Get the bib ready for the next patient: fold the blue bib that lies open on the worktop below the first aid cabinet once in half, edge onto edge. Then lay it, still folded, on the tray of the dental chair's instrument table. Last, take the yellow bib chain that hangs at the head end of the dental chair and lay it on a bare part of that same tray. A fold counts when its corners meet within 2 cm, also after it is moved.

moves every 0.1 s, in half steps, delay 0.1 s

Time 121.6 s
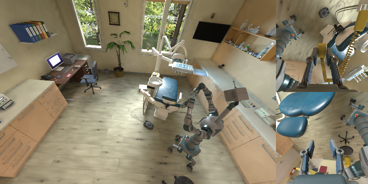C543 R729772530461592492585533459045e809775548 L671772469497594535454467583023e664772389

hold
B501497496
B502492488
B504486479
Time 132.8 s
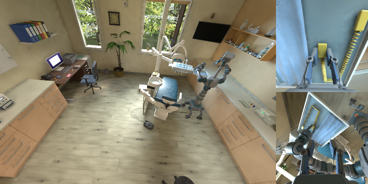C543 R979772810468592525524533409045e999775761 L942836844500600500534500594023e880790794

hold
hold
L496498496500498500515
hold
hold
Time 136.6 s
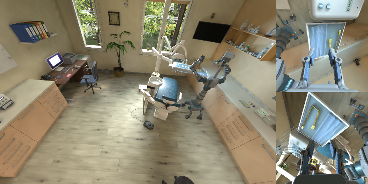C543 R979772810468592525524533409045e999775761 L894772814524594525531468589038e828770765

done
